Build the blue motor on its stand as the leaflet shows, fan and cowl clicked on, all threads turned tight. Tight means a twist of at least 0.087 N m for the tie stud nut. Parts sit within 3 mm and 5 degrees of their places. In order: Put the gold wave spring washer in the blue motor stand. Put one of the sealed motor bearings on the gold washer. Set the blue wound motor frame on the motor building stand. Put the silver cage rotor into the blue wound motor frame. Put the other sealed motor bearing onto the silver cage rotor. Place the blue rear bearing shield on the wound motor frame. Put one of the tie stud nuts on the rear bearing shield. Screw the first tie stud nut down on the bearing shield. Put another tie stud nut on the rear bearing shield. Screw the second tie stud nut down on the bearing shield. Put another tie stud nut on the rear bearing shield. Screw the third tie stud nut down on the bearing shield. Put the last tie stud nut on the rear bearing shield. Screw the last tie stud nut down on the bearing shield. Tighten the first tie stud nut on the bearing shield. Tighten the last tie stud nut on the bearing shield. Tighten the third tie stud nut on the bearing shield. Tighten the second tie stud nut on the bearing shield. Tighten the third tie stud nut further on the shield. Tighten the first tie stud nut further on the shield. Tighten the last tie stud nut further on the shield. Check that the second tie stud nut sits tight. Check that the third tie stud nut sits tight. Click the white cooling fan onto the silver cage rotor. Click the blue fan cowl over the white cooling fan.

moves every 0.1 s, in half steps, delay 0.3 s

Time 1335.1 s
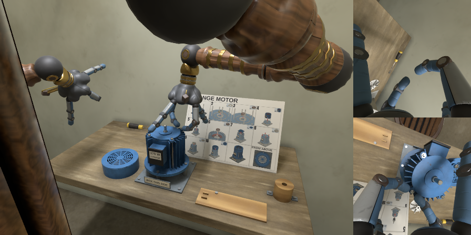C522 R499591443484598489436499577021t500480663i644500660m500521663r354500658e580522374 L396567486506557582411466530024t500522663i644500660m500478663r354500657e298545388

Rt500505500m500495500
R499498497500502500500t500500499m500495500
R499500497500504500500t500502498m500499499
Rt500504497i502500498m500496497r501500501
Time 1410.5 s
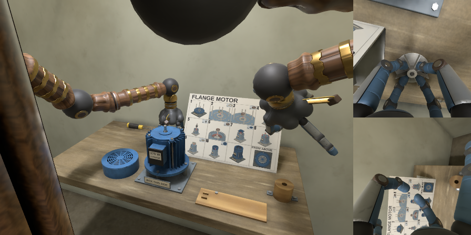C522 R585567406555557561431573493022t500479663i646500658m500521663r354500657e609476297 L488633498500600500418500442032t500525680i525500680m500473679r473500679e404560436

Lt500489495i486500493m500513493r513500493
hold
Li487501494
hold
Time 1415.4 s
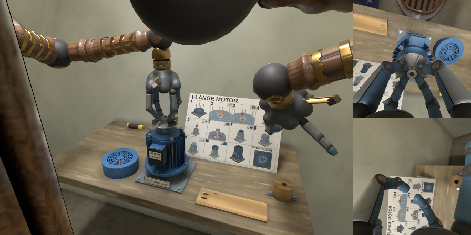C522 R585567406555557561431572493022t500479663i646500658m500521663r354500657e609476297 L484576437500600500418500443026t500522680i523499680m500476680r477499679e383519461

L497508498
L496506499
hold
hold
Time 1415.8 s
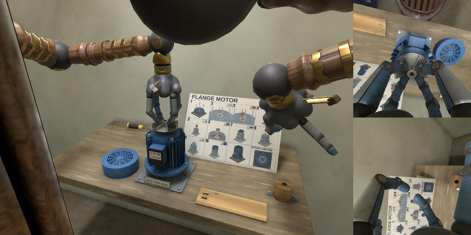C522 R585567406555557561431573493022t500479663i646500658m500521663r354500657e609476297 L484580437499600499418499443026t500522680i523499680m500476680r477499679e383521460

hold
L498508499
L498516499
L497518498
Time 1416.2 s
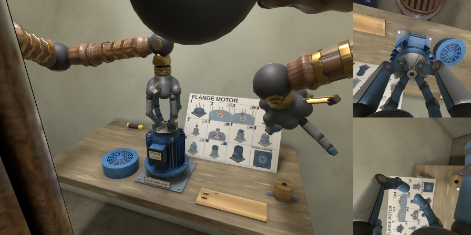C522 R585567406555557561431573493022t500479663i646500658m500521663r354500657e609476297 L483581437499600499418499443026t500522680i523499680m500476680r477499679e383521460

L497514498
L497512498
L497516498
L498520499
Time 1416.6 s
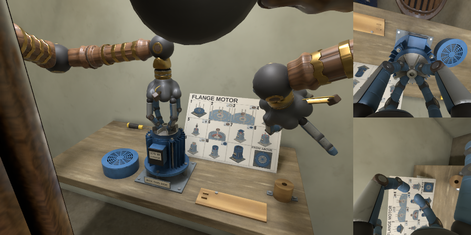C522 R585567406555557561431573493022t500479663i646500658m500521663r354500657e609476297 L483583437500600500418499443026t500522679i523499680m500476679r477499679e382523460

L498524499500500500500
L497524498e501504498
hold
hold
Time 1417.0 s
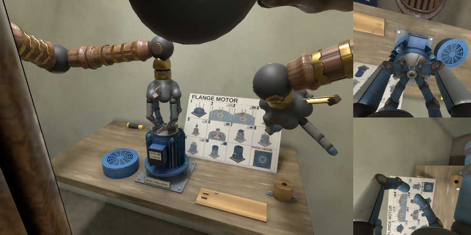C522 R585567406555557561432573493022t500479663i646500658m500521663r354500657e609476297 L484584437500600500418500443024t500521679i522499679m500477679r478500678e382523459

hold
L496524499
L496528499
hold
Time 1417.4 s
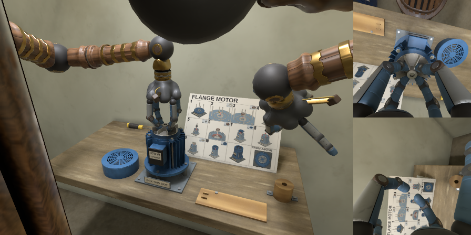C522 R585567406555557561431573493022t500479663i646500658m500521663r354500657e609477297 L483584437500600500418500443024t500521679i522499679m500477678r478500678e382522460

hold
hold
L498518499
L498508499
L497500498
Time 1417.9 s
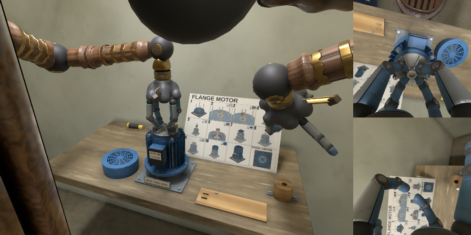C522 R585567406555557561432573493022t500479663i646500658m500521663r354500657e609477297 L483584437500600500418500443024t500521679i522499679m500477678r478499678e382523460

L497494498
L497494498
L497494498
hold
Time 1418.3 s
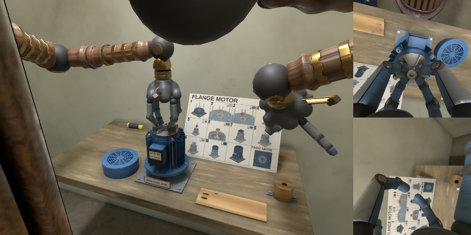C522 R585567407554557561431572493022t500479663i646500658m500521663r354500657e609476297 L483584437499600500418499443024t500521679i522499679m500477679r478500679e382523460

hold
L497498498
hold
hold
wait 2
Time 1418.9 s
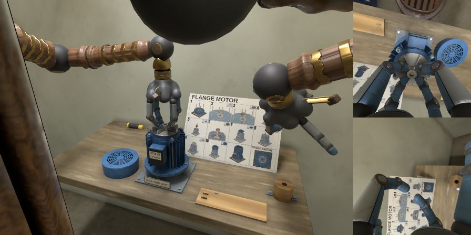C522 R585566406555557561431573493022t500479663i646500658m500521663r354500657e609476297 L483584437500600500418499443024t500521679i522499679m500477679r478500679e382523460

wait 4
Lt500494497i491501496m500508496r508500496
Lt500500498i498501497m500502498r501500498
Lt500507499i506501499m500495499r495500499
Lt500508500i508501500m500493500r493500500
Lt500509501i508500501m500492501r492500501
Lt500506501i507501501m500493502r493500502
Lt500501500i503501500m500497501r497500501
Li500501500m501500500r500501500
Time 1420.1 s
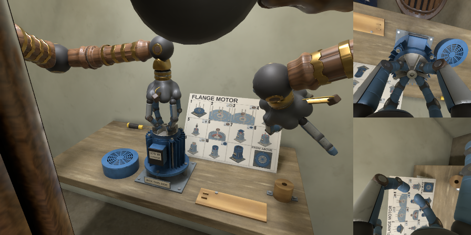C522 R585567406555557561431572493022t500479663i646500658m500521663r354500657e609476297 L483584437500600500418499443032t500526678i525500678m500475678r475500678e382523460

Li499500500m500501500r501500500
hold
Lm500501500
hold
hold
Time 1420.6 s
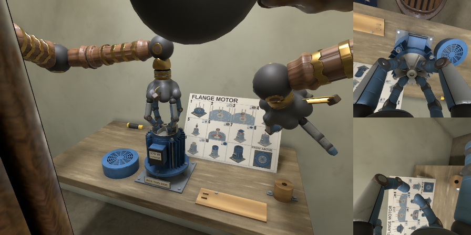C522 R585567406555557561431572493022t500479663i646500658m500521663r354500657e609476297 L483584437500600500418499443042t500530679i531500679m500469679r469500679e382523460

L498486499
L498462499
L498450499
L497452501e507462512
L497468501e504460512
L497486501e503478507
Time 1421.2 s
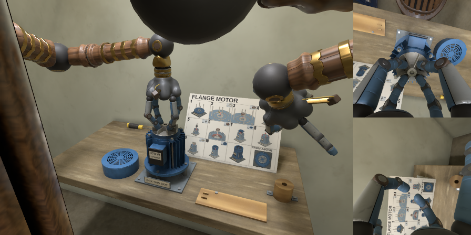C522 R585567406555557561431573493022t500479663i646500658m500521663r354500657e609476297 L483580437500600500418500443041t500530679i530500679m500470679r470500679e383521460

hold
hold
hold
Lt500506500i506500500m500494500r494500500
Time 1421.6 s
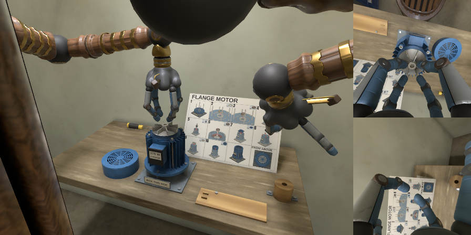C522 R585567406555557561431573493022t500479663i646500658m500521663r354500657e609476297 L484573437500600500418500443041t500530679i530500679m500470679r470500679e383514462

Lt500511500i511500500m500489500r489500500
Lt500516500i516500500m500484500r484500500
Lt500517500i518500500m500482500r482500500
Lt500517500i519500500m500481500r481500500
Lt500517500i519500500m500481500r481500500
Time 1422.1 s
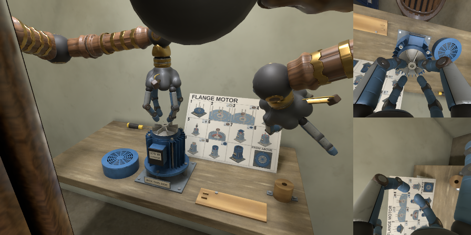C522 R585567406555557561431573493022t500479663i646500658m500521663r354500657e609476297 L483573437500600500418499443051t500536679i535500679m500465679r465500679e383514462

Lt500517500i518500500m500481500r482500500
L497498498t500517500i518500500m500482500r482500500
Lt500518500i518500500m500482500r482500500
Lt500518500i519500500m500482500r481500500
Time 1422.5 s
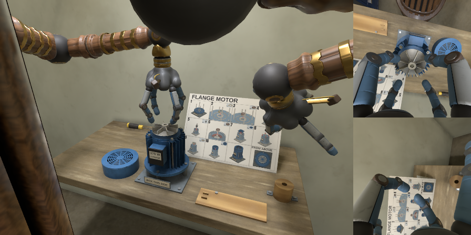C522 R585567406555557561431573493022t500479663i646500658m500521663r354500657e609476297 L483573437500600500418499443095t500558679i557500679m500443679r443500679e383514462

Lt500517499i519500499m500481499r481500499
Lt500517499i518500499m500481499r482500499
Lt500519500i518500500m500482500r482500500
L491494499504500498500t500498500i498500500m500502500r502500500
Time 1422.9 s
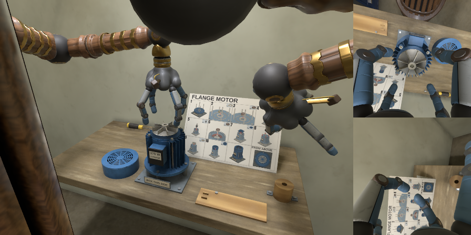C522 R585567406555557561431573493022t500479663i646500658m500521663r354500657e609476297 L483573437500600500418499443140t500580679i579500679m500421680r421500680e383514462

L472478503510498492500t500497500i498500500m500502500r502500500
L448470506517498485500t500498500i499500500m500501500r501500500
L420486512526498479500e388490488
L402506514531498475500t500503500e358488476
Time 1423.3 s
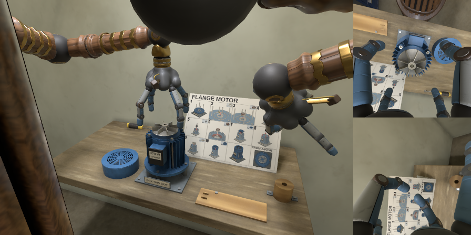C522 R585567406554557561431572493022t500479663i646500658m500521663r354500657e609476297 L483573437500600501418500443178t500600679i598500679m500402679r402500679e382514462

L388516517522498481500e347496459
L379520520504496493500e351502447
L378536525487496508500e373500445
L386558528470496523500e415496458
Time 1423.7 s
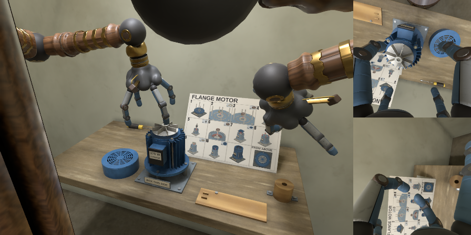C522 R585567406554557561431572493022t500479663i646500658m500521663r354500657e609476297 L468570440515597519421523444175t500597679i597500679m500403679r403500679e359512459

L410584524468496527500e458510472
L442614515477496521500e486534481
L467628507487498513500e503550485
L483626501493500507500e505556484
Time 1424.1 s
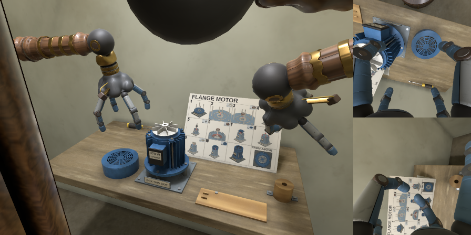C522 R585566406555557561432573493022t500479663i646500658m500521663r354500657e609476297 L442579445511599513421516440175t500598679i597500679m500403679r403500679e332512448

L489606498e510550485
L495578497e509538489
L498548499
L498520499
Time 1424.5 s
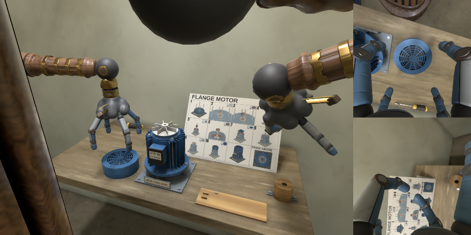C522 R585567407554557561431572493022t500479663i646500658m500521663r354500657e609476297 L433605447500600500421500438175t500598679i597500679m500403679r403500679e330522443

hold
hold
hold
hold
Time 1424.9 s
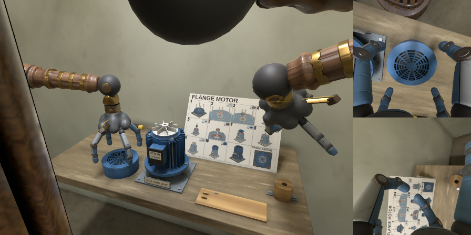C522 R585567406555557561432573493022t500479663i646500658m500521663r354500657e609476297 L433617447500600500421500438175t500598679i597500679m500403679r403500679e330527441

L501514498
L503532499
L502542501
L500542500500500500500
L499538497
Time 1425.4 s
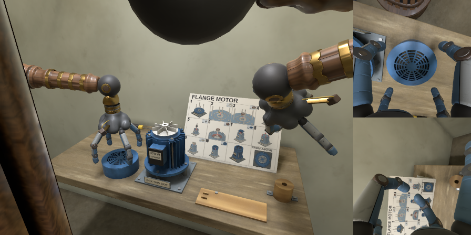C522 R585567406555557561432573493022t500479663i646500658m500521663r354500657e609476297 L433618447500600500421500438175t500598679i597500679m500403679r403500679e331528441

L498528499
L498514499
L499504497
hold
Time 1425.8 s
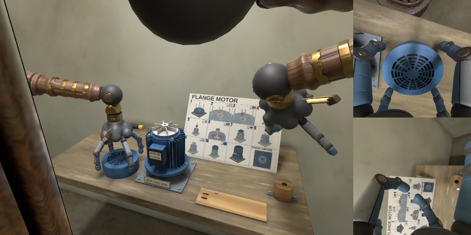C522 R585567406555557561432573493022t500479663i646500658m500521663r354500657e609476297 L433627447500600500421500438175t500598679i597500679m500403679r403500679e332533440

hold
Lt500497500i498500500m500501500r501500500
Lt500494500i496500500m500504500r503500500
hold
Li496500500m500504500r503500500
Li496500500m500504500r504500500
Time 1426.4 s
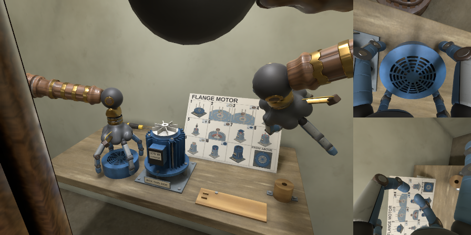C522 R585567406555557561432573493022t500479663i646500658m500521663r354500657e609476297 L433630447500600500421500438175t500597679i597500679m500403679r403500679e333534439

Lt500499500i496500500
Lt500498500i496500500m500504500r504500500
Lt500497500i496500500m500504500r504500500
Lt500497500i496500500m500504500
Lt500497500i496500500m500504500r504500500
Lt500497500i495500500m500504500r504500500
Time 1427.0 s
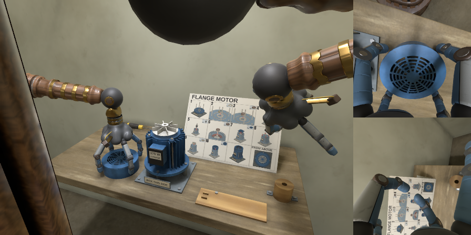C522 R585567406555557561432573493022t500479663i646500658m500521663r354500657e609476297 L433629447500600500421500438159t500590679i589500679m500411679r410500679e333534439

Lt500497500i495500500m500504500r504500500
Lt500502500i501500500m500504500r499500500
Lt500495500i491500500m500508500r508500500
Lt500481500i472500499m500527499r528500499
Lt500468498i454500494m500544494r546500495
L498498499t500465497i450500492m500549492r551500493
L498498499500498500500r550500493
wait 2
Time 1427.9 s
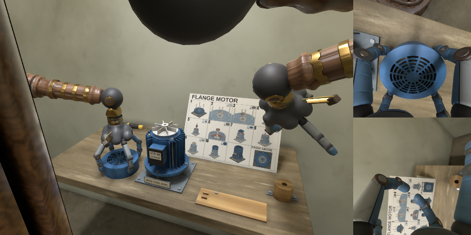C522 R585567406555557561432573493022t500479663i646500658m500521663r354500657e609476297 L433630447500600500421500438149t500586679i583500679m500418679r415500679e333534439

L498474499e499482509
L498446499
L498416499
L498394499
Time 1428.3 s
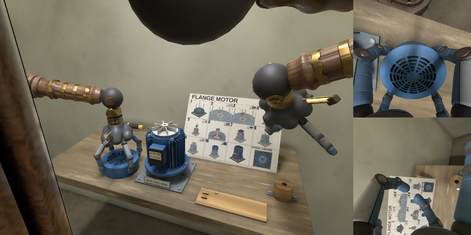C522 R585567406555557561432573493022t500479663i646500658m500521663r354500657e609476297 L433630447500600500422500438148t500585679i583500679m500418679r415500679e333534439

L498378499e493442522
L500374500e496438524
L506372499e504436527
L514372497e513436530
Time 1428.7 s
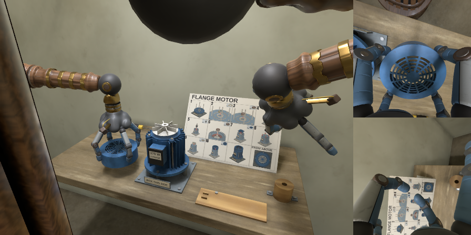C522 R585567407555557561432573493022t500479663i646500658m500521663r354500657e609476297 L433613447500600500422500438148t500585679i583500679m500418679r415500679e331526442

L533378493e537442539
L557390487e565450547
L584414481e593460555
L606440477500502500500e619470555
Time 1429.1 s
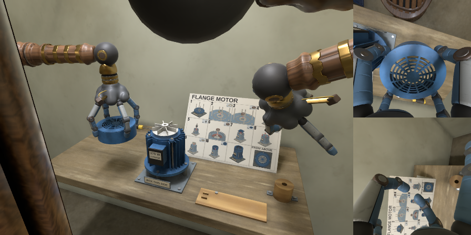C522 R585567406555557561432573493022t500479663i646500658m500521663r354500657e609476297 L435585447500600500422500438148t500585679i583500679m500418679r415500679e331512447

L620466474e634488548
L623486474498502499500e636494537
L621498472
L610504475
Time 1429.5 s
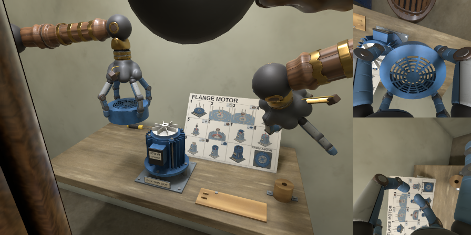C522 R585567406555557561432573493022t500479663i646500658m500521663r354500657e609476297 L452567444500600500422500438148t500585679i583500679m500418679r415500679e349503458

L575522480
L538536489
L512528496
hold
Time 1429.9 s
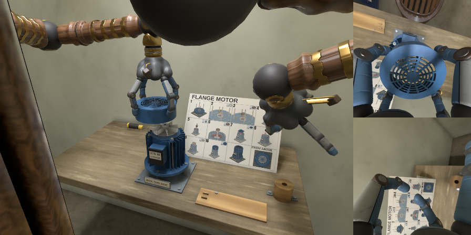C522 R585567406555557561431572493022t500479663i646500658m500521663r354500657e609476297 L479565439499600499421498438148t500585679i583500679m500418679r415500679e378503464

hold
hold
L497514498503500499500e503500499
L497532498
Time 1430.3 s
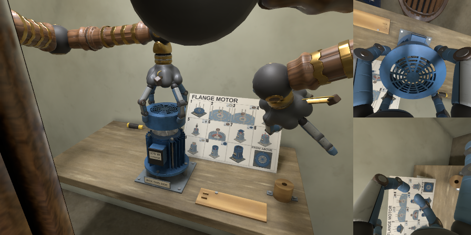C522 R585567406555557561432573493022t500479663i646500658m500521663r354500657e609476297 L484571437500600499421499439148t500585679i583500679m500418679r415500679e384506464

L497538498
L496536499
L497528501
L497524498
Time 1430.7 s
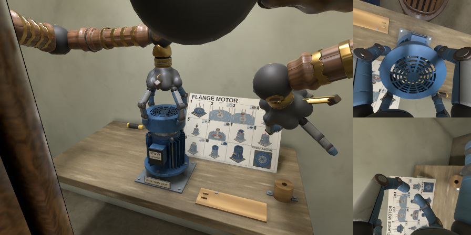C522 R585567406555557561431572493022t500479663i646500658m500521663r354500657e609476297 L484575437500600500421500439148t500585679i583500679m500418679r415500679e384507464

L497516498
L498510499i451500492m499549492r550501493
hold
hold
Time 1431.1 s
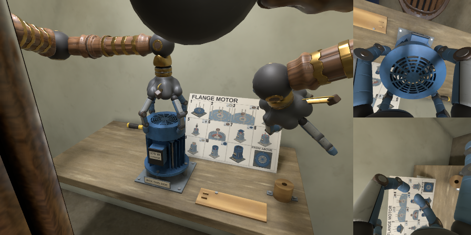C522 R585567406555557561431573493022t500479663i646500658m500521663r354500657e609476297 L484582437500600500421500439148t500585679i583500679m500418679r415500679e383512463

hold
L498498499
L498500499
L498504499
L497508501
